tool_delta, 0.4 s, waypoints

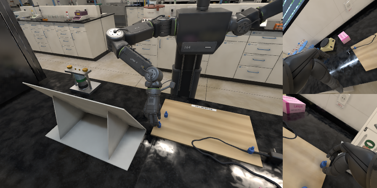R 51 478 435, 21 97 -8, -38 0 -92, 28, tips 12 19 105, 20 59 105, 5 60 105, -9 33 55, -18 32 50. L 579 186 491, 0 100 0, 10 0 99, 81, tips 13 10 103, 18 -89 104, 3 -90 105, -11 -90 102, -24 -88 86. Base. Camera 1424, -3 60 80, 100 5 0

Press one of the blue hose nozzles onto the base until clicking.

R500500519500500500485t500508500i500492500m500492500r500500500l500500500 L500500500 B500500500
